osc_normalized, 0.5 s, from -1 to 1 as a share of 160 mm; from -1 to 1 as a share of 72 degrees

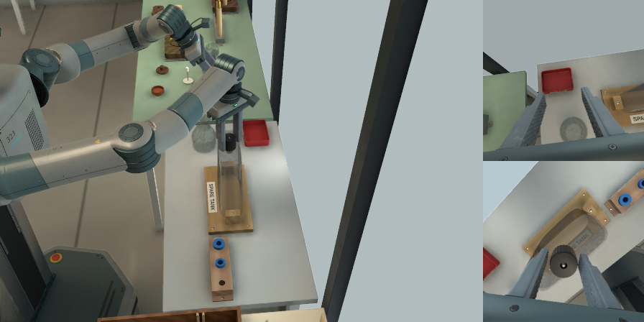R 660 181 257, 0 0 -100, -63 -78 0, 51. L 589 452 302, 53 12 -84, 22 -97 0, 60. Camera 824 -950 1272, -8 72 -69, 99 12 1

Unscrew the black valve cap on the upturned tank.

[-0.003, 0.000, -0.002, 0.000, -0.003, -0.818, 0.20, 0.000, 0.000, 0.000, 0.000, 0.000, 0.000, 0.06]
